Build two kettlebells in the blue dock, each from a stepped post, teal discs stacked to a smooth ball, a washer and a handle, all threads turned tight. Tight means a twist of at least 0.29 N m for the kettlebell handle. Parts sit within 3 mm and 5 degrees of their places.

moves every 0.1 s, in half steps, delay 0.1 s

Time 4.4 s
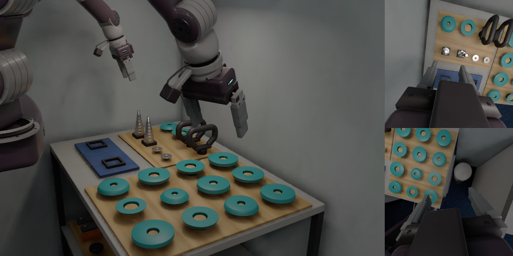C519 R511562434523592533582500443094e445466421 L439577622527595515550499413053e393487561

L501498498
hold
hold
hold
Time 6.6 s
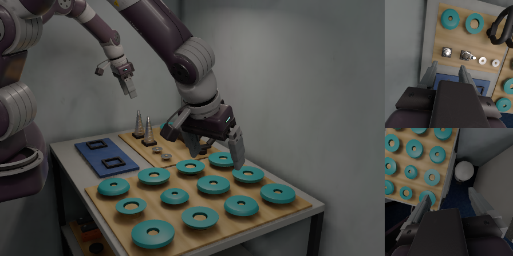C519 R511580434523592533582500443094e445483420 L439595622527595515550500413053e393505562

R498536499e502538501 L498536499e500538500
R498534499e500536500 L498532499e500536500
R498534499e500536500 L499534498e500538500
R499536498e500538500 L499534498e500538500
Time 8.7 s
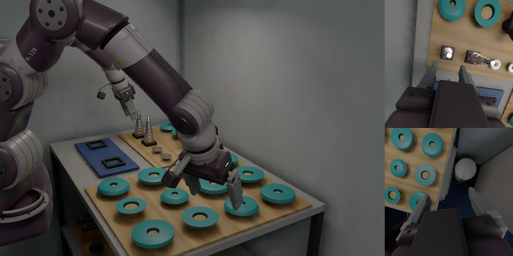C519 R511602434523592533582500443094e444506421 L439617622527595515550500413053e393528562

L520528516
L524540519500498500500
L523546521
L513542514
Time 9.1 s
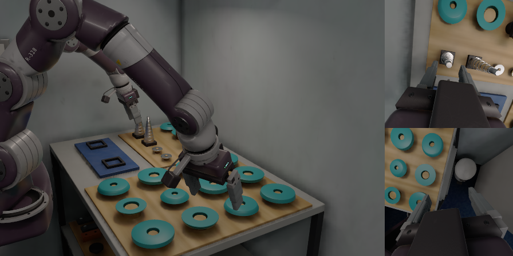C519 R511602434523592533582500443094e444506421 L443623625527595515550500414053e396534565

L503534505
L498518499
hold
hold
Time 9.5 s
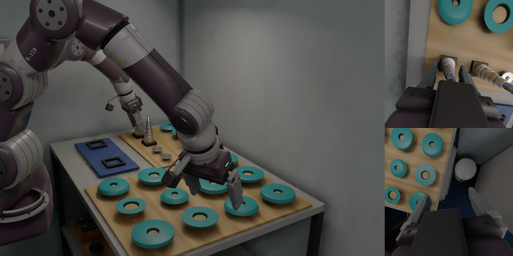C519 R511602434523592533582500443094e444506421 L445630627527595515551500414053e398540568

L499498498500500500466
hold
hold
L500498500
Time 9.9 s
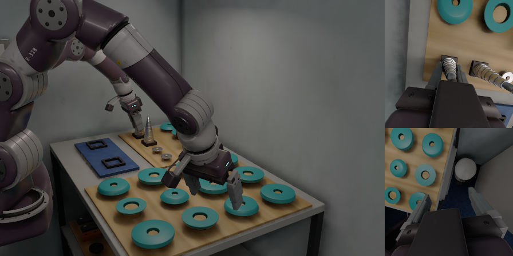C519 R511602434523592533582500443094e444506421 L444630627526595515551500414032e398540567

L500496500
L498482499
L495466496
L477448479
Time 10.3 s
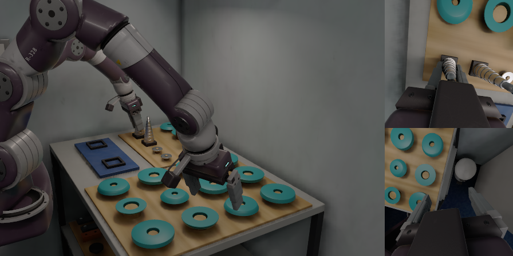C519 R511602434523592533582500443094e444506421 L444630627526595515551500414032e398539567

L456438457
L438452441
L428476432500500500500
L426498430
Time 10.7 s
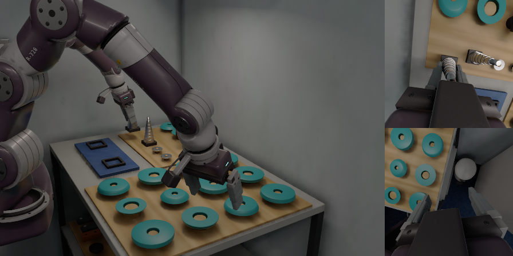C519 R511602434523592533582500443094e444506421 L436620620527595516551500414032e392526561

L431506435
L447508450
L465506468
L481502484
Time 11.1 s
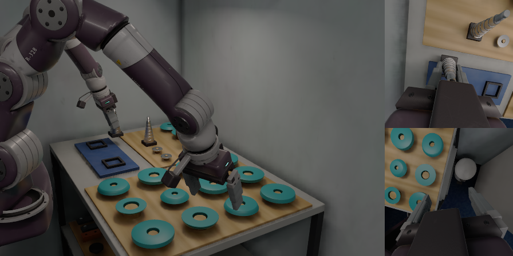C519 R511602434523592533582500443094e444506421 L422622606527595516551500414032e384518553

L493498494500498500500
L499494498
hold
hold
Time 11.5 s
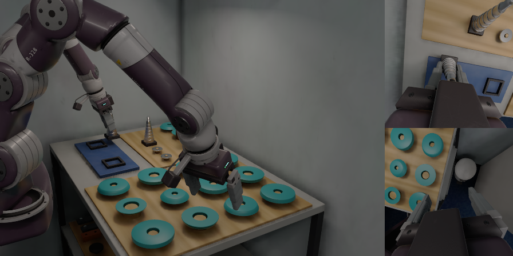C519 R511602434523592533582500443094e444506421 L421623605526595516551500414032e384518553

hold
hold
L484494491498502501500
L467496483493502502500
L447496473488500505500
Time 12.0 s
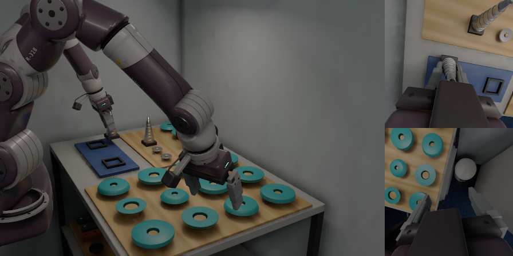C519 R511602434523592533582500443094e444506421 L419623604526595515551499414032e383517553

L438496468486500506500
L449502473488502505500
L469510483491502504500
L486508492
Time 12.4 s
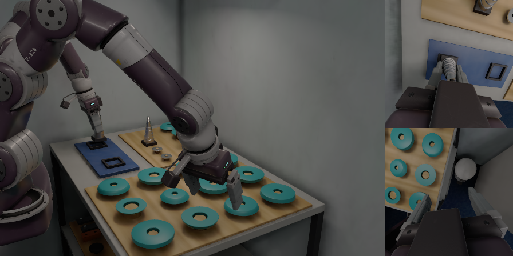C519 R511602434523592533582500443094e444506421 L408624599522597506550493414032e379516553

L494502498
L499498502
L503496505
L503496505502500499500
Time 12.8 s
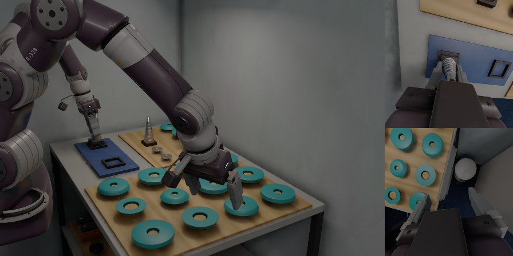C519 R511602434523592533582500443094e444506421 L407626599521598503550492414032e379517555

L500498500505500497500
L499500498512500495500
L497502495516500494500
L497498497512500495500
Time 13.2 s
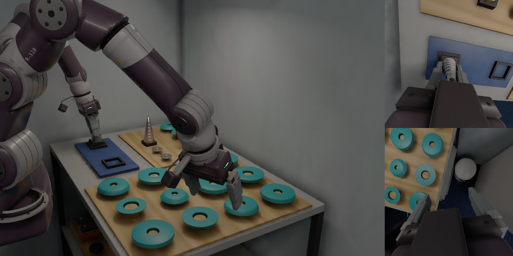C519 R511602434523592533582500443094e444506421 L407627598523597508550496413032e378517553

hold
L496494499
hold
hold
